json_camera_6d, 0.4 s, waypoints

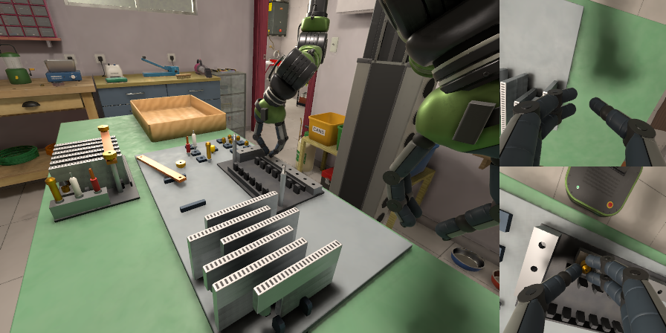R 60 -49 697, 4 89 45, 89 18 -43, 4, tips 0 -9 145, 12 12 146, -12 11 146. L 201 57 260, -2 88 47, 66 36 -65, 16, tips 0 17 145, 12 -16 146, -12 -16 146. Base. Camera 348, 2 -88 -47
{"right": {"position": [0.060, -0.049, 0.697], "rotation": [0.463, -0.410, 0.786, 0.886, 0.179, -0.429], "gripper": 0.004, "thumb": [0.000, -0.009, 0.145], "index": [0.012, 0.012, 0.146], "middle": [-0.012, 0.011, 0.146]}, "left": {"position": [0.201, 0.057, 0.260], "rotation": [0.747, -0.302, 0.592, 0.664, 0.365, -0.652], "gripper": 0.016, "thumb": [0.000, 0.017, 0.145], "index": [0.012, -0.016, 0.146], "middle": [-0.012, -0.016, 0.146]}, "base": [0.000, 0.000, 0.000]}

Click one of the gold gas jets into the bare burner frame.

{"right": {"position": [0.060, -0.047, 0.698], "rotation": [0.463, -0.410, 0.786, 0.886, 0.179, -0.429], "gripper": 0.005, "thumb": [0.000, -0.011, 0.145], "index": [0.012, 0.014, 0.146], "middle": [-0.012, 0.013, 0.146]}, "left": {"position": [0.201, 0.058, 0.260], "rotation": [0.747, -0.302, 0.592, 0.664, 0.364, -0.652], "gripper": 0.016, "thumb": [0.000, 0.017, 0.146], "index": [0.012, -0.016, 0.147], "middle": [-0.012, -0.016, 0.147]}, "base": [0.000, 0.000, 0.000]}
